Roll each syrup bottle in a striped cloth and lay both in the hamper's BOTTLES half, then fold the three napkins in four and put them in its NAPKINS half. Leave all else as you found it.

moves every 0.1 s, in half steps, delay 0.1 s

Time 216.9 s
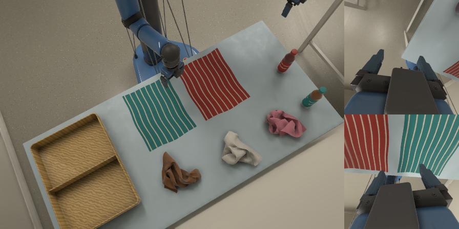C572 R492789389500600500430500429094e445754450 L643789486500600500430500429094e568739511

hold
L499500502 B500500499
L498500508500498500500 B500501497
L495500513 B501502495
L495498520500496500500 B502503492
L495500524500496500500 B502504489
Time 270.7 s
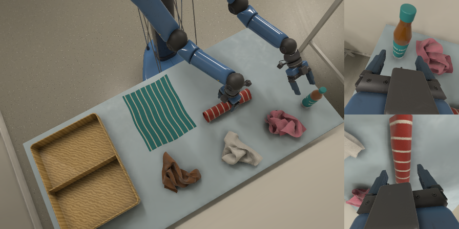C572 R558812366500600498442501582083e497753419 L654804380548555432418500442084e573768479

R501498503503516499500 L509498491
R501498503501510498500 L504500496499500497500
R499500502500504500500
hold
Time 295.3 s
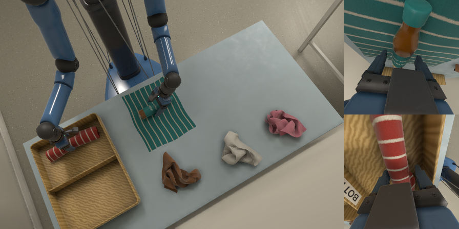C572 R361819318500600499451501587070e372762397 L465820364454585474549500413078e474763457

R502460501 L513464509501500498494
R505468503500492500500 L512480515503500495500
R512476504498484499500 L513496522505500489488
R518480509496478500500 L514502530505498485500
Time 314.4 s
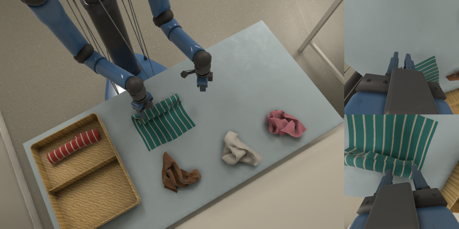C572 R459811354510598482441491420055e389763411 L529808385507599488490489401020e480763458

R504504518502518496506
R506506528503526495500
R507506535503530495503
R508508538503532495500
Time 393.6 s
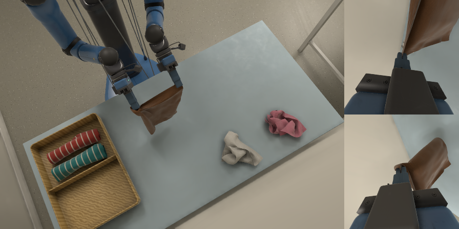C572 R456755340543550425499584555002e373765423 L500755364542550424476587544001e469765478

hold
hold
hold
hold
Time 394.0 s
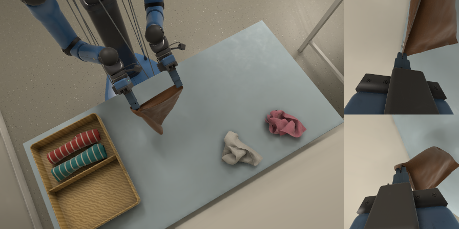C572 R456755340543550425499584555002e373765423 L500755364542550424476587544001e469765478

hold
hold
hold
hold
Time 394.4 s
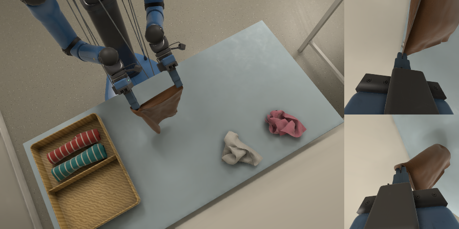C572 R456755340543550425499584555002e373765423 L500755364542550424476587544001e469765478

hold
hold
hold
hold
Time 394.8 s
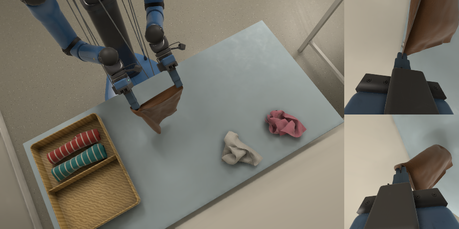C572 R456755340543550425499584555002e373765423 L500755364542550424476587544001e469765478

hold
hold
hold
hold
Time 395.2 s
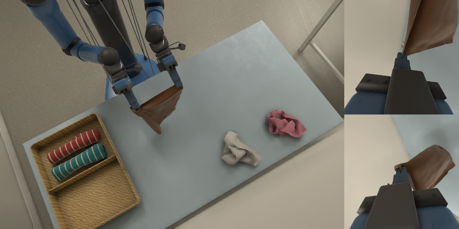C572 R456755340543550425499584555002e373765423 L500755364542550424476587544001e469765478

hold
hold
hold
hold
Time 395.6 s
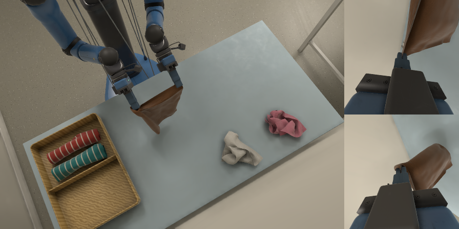C572 R456755340543550425499584555002e373765423 L500755364542550424476587544001e469765478

hold
hold
hold
hold
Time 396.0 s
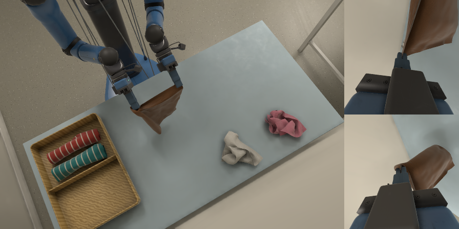C572 R456755340543550425499584555002e373765423 L500755364542550424476587544001e469765478

hold
hold
hold
hold
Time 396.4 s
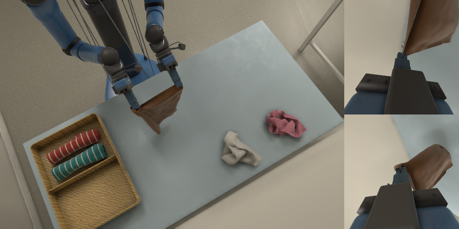C572 R456755340543550425499584555002e373765423 L500755364542550424476587544001e469765478

hold
hold
hold
R501512498 L498486495
R506524496 L493474487
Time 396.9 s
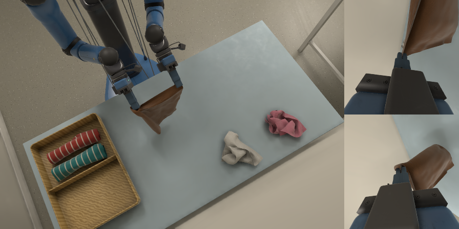C572 R456756340543550425499584555002e373765423 L500755364542550424476587544001e469765478

R509536496 L487464478
R512542495500500500500 L483456471
R512542495 L480452470
R514538494498500499500 L478450469498500499500
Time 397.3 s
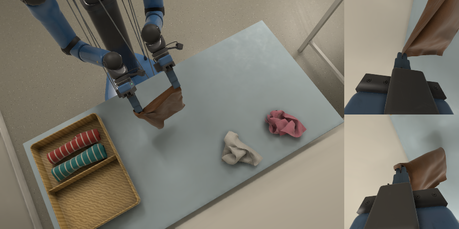C572 R458765338542550424499584555002e371765424 L496745358542550424476587544001e470764466

R520528492491498500500 L475442465493500496500
R524518492484496501500 L471436463487502494500
R524512492479494501500 L472440466485500490500
R521508493480496499500 L479450471485500490500
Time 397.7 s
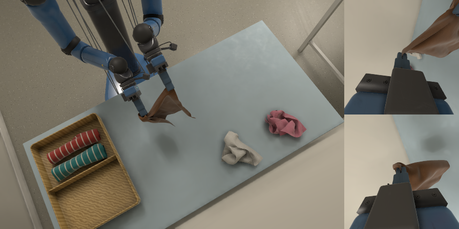C572 R463769337544543421498588547002e371765424 L491734351544544422479590539001e469763456

R511508496488498501500 L488466485487500494500
R501504498 L497486496
hold
hold
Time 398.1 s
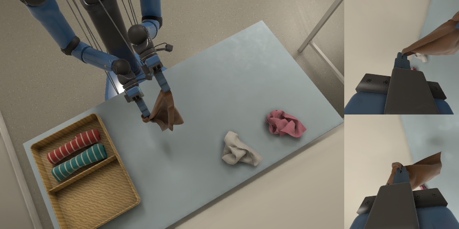C572 R465769336546536419497592540003e371765424 L489729348545538419483593533001e467762453

hold
hold
hold
hold
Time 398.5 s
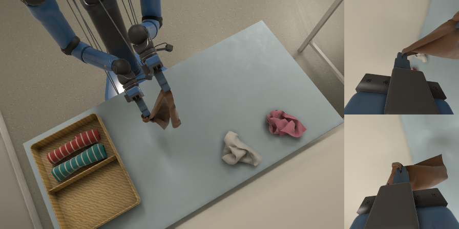C572 R465769336546536419497592540003e371765424 L489729348545538419483593533001e467762453

hold
hold
R496506498502502501516
hold
